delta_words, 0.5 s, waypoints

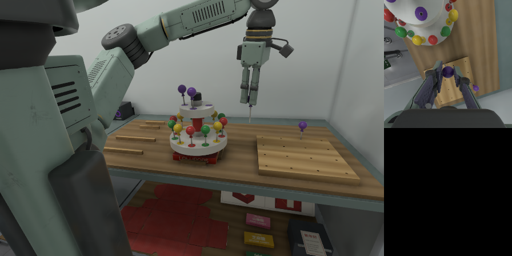R 163 131 546, -3 99 14, 54 -10 83, 24. Base. Camera 335, -2 38 93, 100 6 0

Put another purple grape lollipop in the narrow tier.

R left 92 up 60 away 50 tipnear 1 cw 33 tipright 2 close 4
